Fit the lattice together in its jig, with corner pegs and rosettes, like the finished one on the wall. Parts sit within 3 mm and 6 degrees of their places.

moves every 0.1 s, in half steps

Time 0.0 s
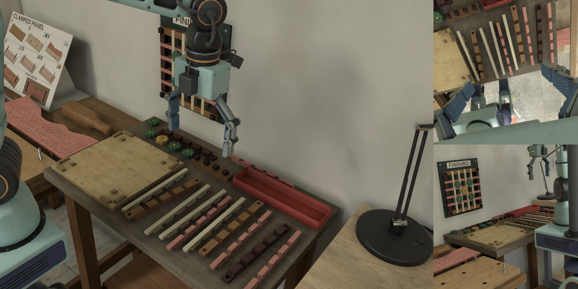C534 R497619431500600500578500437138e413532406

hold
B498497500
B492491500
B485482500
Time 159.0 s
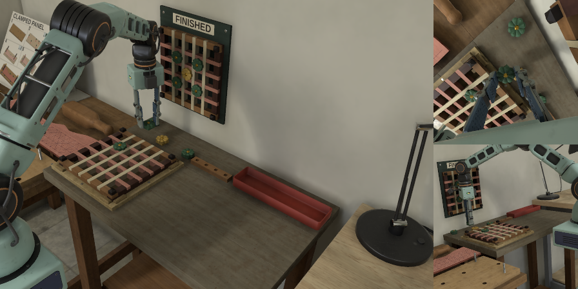C534 R454663526501600500588499547037e436564444

R494496404
R494500402
R494500402
R494502408
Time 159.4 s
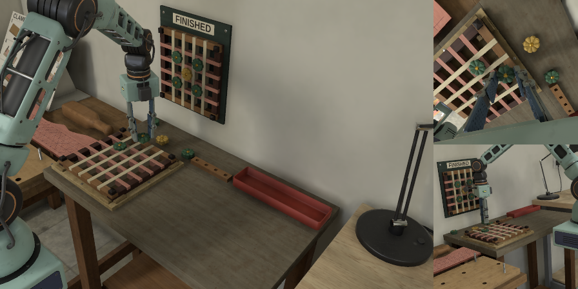C534 R453662504501600501588499547037e434550429

R495506420
R497514442
R499522470
R499520490
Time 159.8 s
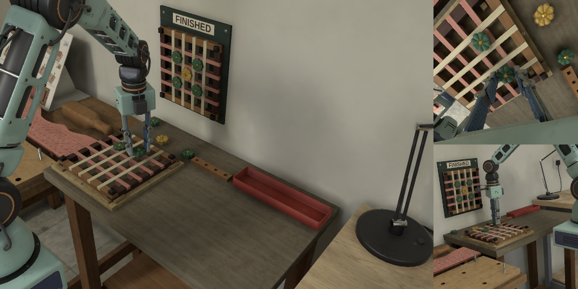C534 R452665491500600500588499547037e432545421

hold
hold
hold
R500504502
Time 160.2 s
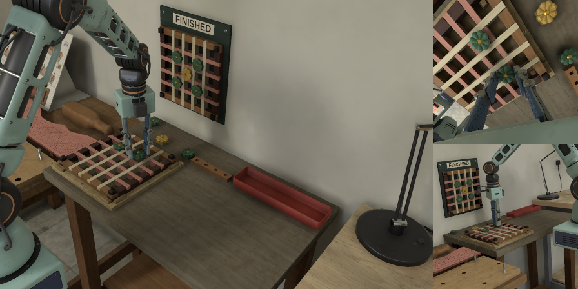C534 R452666491500600500588500547037e432545422

R500508502
R500510500
R500508500
R500508500
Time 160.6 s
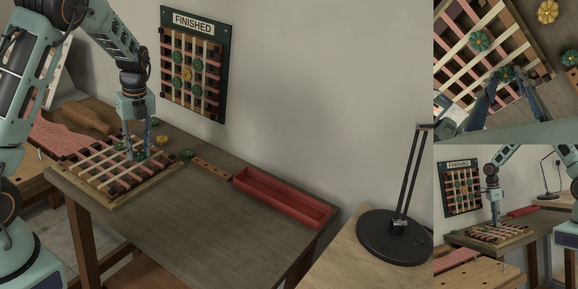C534 R452668491500600500588500547037e433546423

R500508500
R500508500
R500506500
R500506500
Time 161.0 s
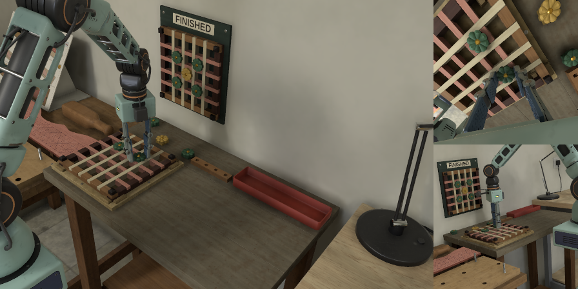C534 R452670491500600500588500547037e433546423

hold
hold
R500500500
hold
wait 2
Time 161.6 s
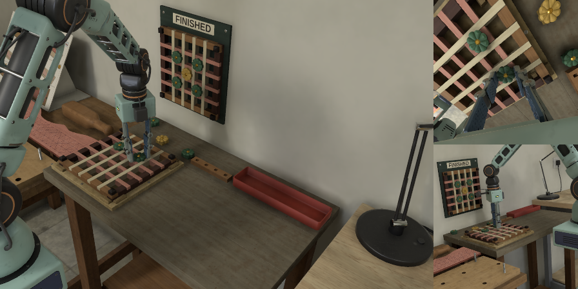C534 R452670491500600500588500547037e433546423

R500500500500500500510
hold
hold
hold
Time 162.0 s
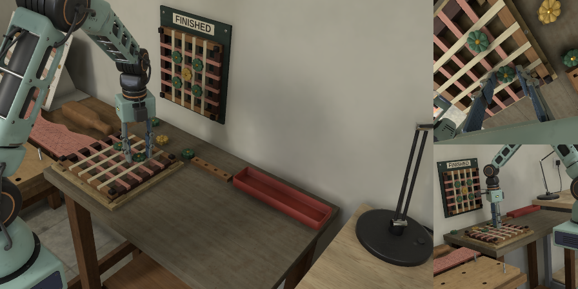C534 R452670491500600500588500547048e433546423

R500496502
R500484502
R503470508
R512458527
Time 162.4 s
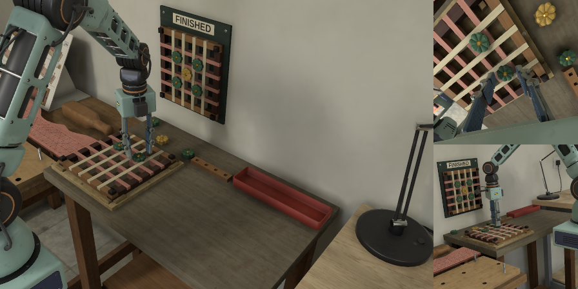C534 R452665493500600500588500547048e433545422

R523458554
R531476578
R536494593
R539502599
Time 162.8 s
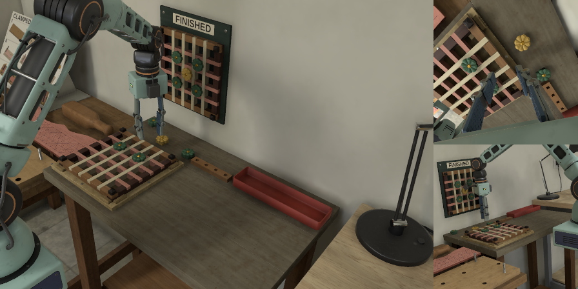C534 R458661508500600499588500547048e437553431

R536508591
R531526576
R523540554
R510540527
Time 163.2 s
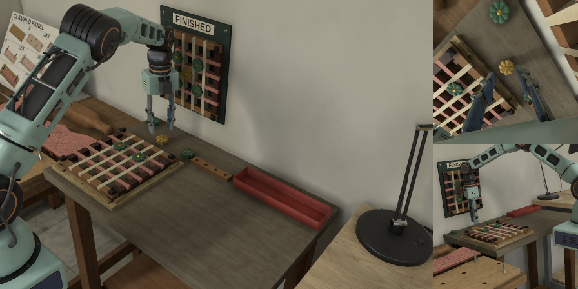C534 R465667525500600499588501547048e441567445

R503530510
R500516502
hold
hold
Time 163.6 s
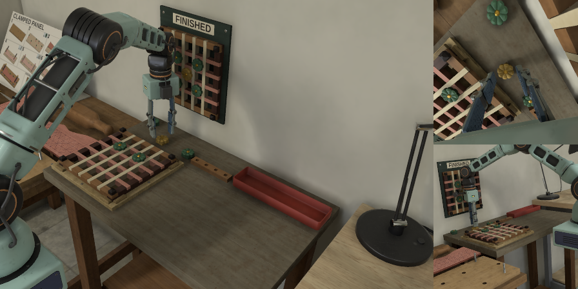C534 R465670525501600500588500547048e441570446

R500510498
R500522500
R500526500
R500522500
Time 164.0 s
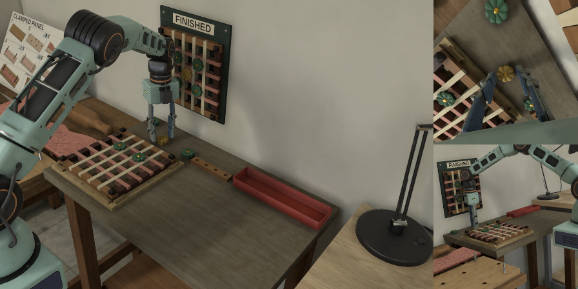C534 R465674525501600500588500547048e442571447

R500514500
hold
hold
R500498500500500500482
R500500500
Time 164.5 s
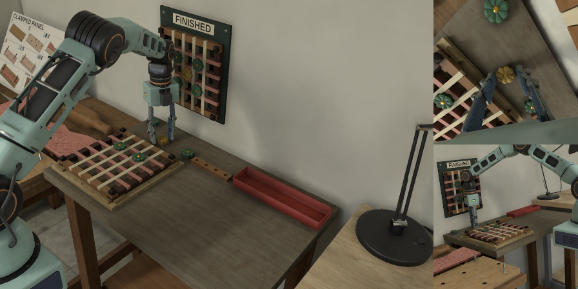C534 R465675525501600500588500547047e442571447

hold
hold
hold
hold
R500498500
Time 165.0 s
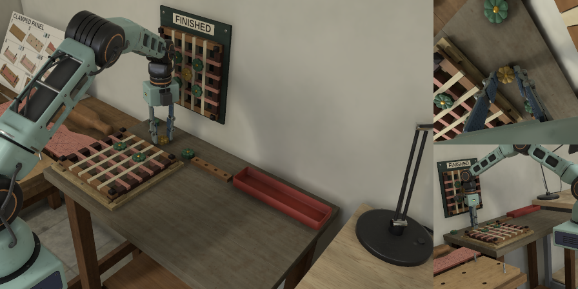C534 R465675525501600500588500547037e442571447

R500486500
R498468498
R491448491
R484438479
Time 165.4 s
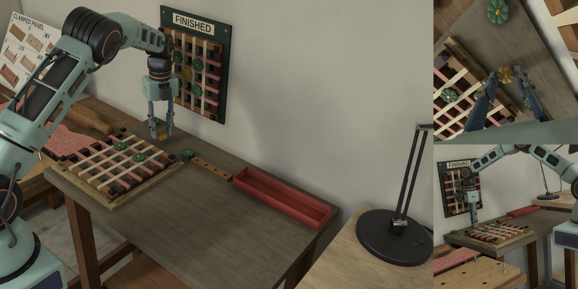C534 R464669524501600500588499547037e441568445

R464452455
R448478434
R439494423
R439498421
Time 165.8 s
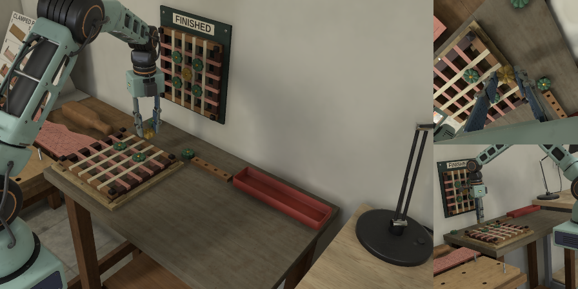C534 R456662514501600501588499547037e435554434

R439500421
R437502423
R444504431
R453508442
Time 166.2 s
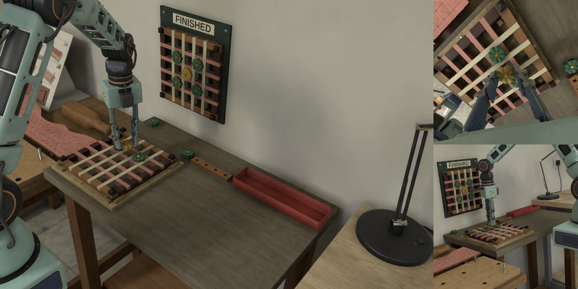C534 R441663495501600501588499547037e427543422

R469518463
R487522485
R498516496
R500506500
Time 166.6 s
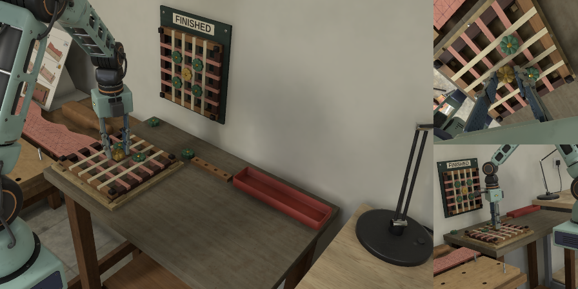C534 R437666490500600500588500547037e426542421

hold
hold
R500502500
R500506500
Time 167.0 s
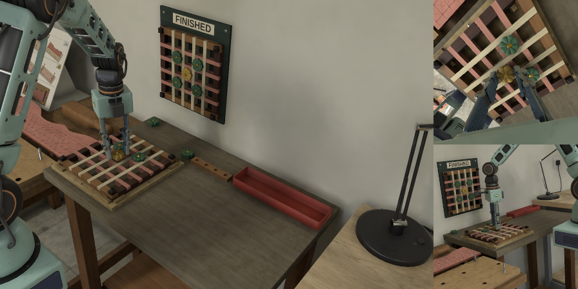C534 R437667490500600500588500547037e426542421

R500510500
R500510502
R500508500
R500508500
